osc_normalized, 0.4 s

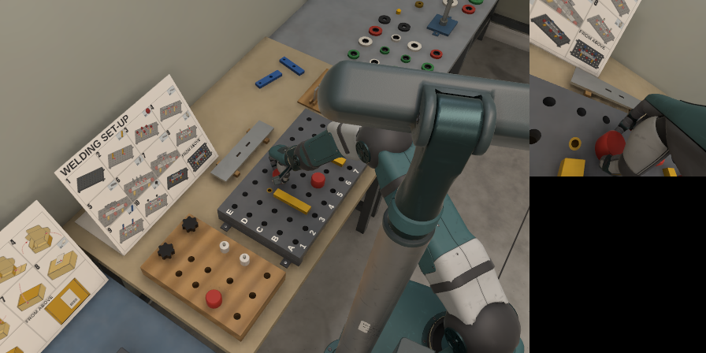R 432 538 893, 1 1 -100, 59 81 2, 20, tips 14 22 124, 14 70 125, 7 45 63. Base. Camera -366 183 2050, 53 27 -80, 45 -89 0

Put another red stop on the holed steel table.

[-0.003, -0.005, -0.006, 0.000, 0.000, 0.000, 0.61, -0.009, -0.166, 0.044, -0.025, 0.164, 0.050, 0.000, 0.000, 0.000, 0.000, 0.000, 0.000]
